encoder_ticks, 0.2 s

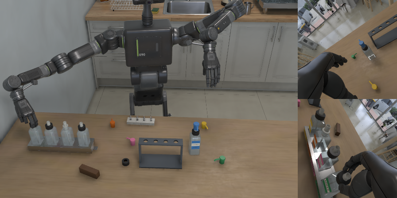R joints 70 58 -33 27 85 -86 -72, 490 -626 1030, -1 1 -100, 83 55 0, 30, tips 16 22 124, 24 68 125, 7 67 125, -10 43 56, -22 42 51. L joints -15 124 28 125 90 -55 58, 407 275 1187, 0 0 -100, -100 0 0, 96, tips 15 12 123, 21 -106 124, 4 -106 125, -13 -107 122, -28 -104 102. Torso joints 374. Base. Camera 1732 -91 2014, -82 4 -57, 6 100 -2
2840,2706,1673,2350,3016,1073,1233,30,16,22,124,24,68,125,7,67,125,-10,43,56,-22,42,51,1872,3457,2363,3475,3074,1427,2710,96,15,12,123,21,-106,124,4,-106,125,-13,-107,122,-28,-104,102,374,0,0,2048

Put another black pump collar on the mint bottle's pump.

2800,2725,1686,2406,3026,1098,1296,15,17,40,120,23,59,123,6,60,122,-10,43,56,-21,41,51,1872,3457,2363,3476,3074,1426,2710,96,15,12,123,21,-106,124,4,-106,125,-13,-107,122,-28,-104,102,374,0,0,2048
